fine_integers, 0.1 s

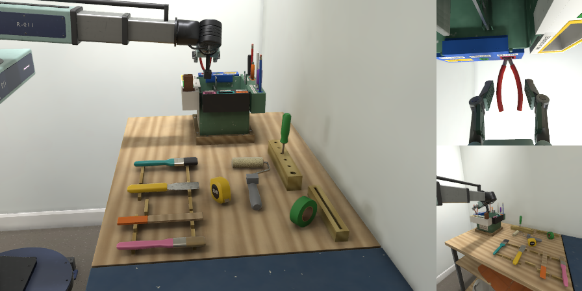R 738 190 232, -1 87 -50, -100 0 1, 54. Base. Camera 644 -1293 560, 8 91 -41, 100 -9 0
73811,18993,23189,-15818,15899,9281,5430,0,0,0

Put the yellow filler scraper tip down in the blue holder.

73579,16503,24390,-16008,15799,9106,5427,0,0,0
